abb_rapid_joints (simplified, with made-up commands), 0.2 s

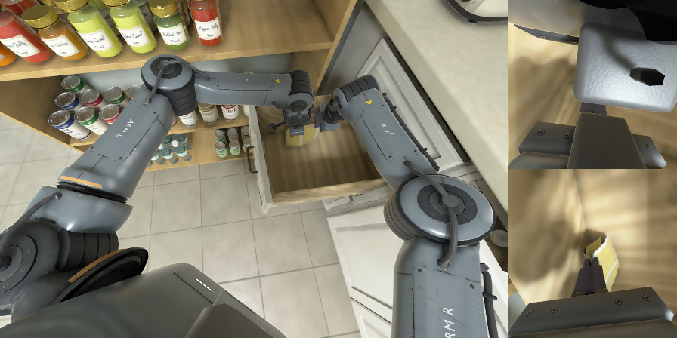R joints 92 -6 -113 39 -55 11 14, 706 25 594, 33 18 -93, -72 -59 -37, 3. L joints 89 19 -100 78 -66 -21 91, 648 97 588, 44 1 -90, -73 -57 -37, 3. Torso joints 306. Base. Head 31 69. Camera 208 29 1173, 31 19 -93, 52 -85 0
T_ROB_R: MoveAbsJ [91.9,-5.9,-112.7,38.9,-55.3,11.0,13.5], v10, fine, tool0;
T_ROB_R: g_MoveTo 2.5;
T_ROB_L: MoveAbsJ [89.2,19.5,-99.7,77.6,-66.2,-21.2,90.9], v10, fine, tool0;
T_ROB_L: g_MoveTo 3.3;
Set_torso [306.3];
Set_base [0.0,0.0,0.0];
Set_head [31.4,68.8];

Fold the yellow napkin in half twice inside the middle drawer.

T_ROB_R: MoveAbsJ [91.5,-3.9,-112.3,42.7,-56.1,9.1,14.2], v100, fine, tool0;
T_ROB_R: g_MoveTo 0.0;
T_ROB_L: MoveAbsJ [87.8,19.4,-99.3,78.6,-65.7,-21.4,92.0], v100, fine, tool0;
T_ROB_L: g_MoveTo 0.0;
